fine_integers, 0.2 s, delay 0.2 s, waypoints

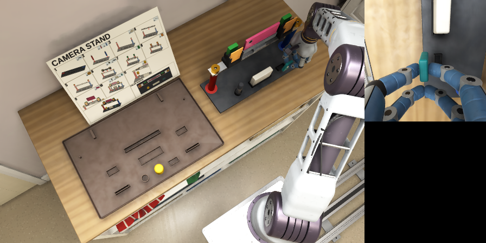R 700 -420 108, 0 1 -100, 100 -1 0, 7, tips 18 -13 146, 18 10 146, -18 4 146, -18 -7 146. Camera 418 272 1097, 29 -19 -94, -54 -84 0
69968,-42023,10780,-22251,-22083,-137,703,1831,-1261,14618,1842,1042,14597,-1842,385,14617,-1842,-701,14610

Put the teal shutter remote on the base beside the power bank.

72840,-43840,8180,-22476,-21964,-68,38,1831,-335,14243,1842,-291,14024,-1842,-1046,13903,-1842,721,13910
